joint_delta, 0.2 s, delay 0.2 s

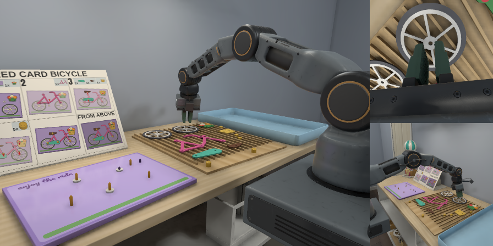R joints 9 61 53 -7 52 27, 707 -123 66, 22 -13 -97, -54 -84 -1, 13. Torso joints 465. Base. Camera -81 584 291, 73 -65 -23, -66 -75 2

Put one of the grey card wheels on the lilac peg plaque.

R506591360491526493500 B500500500
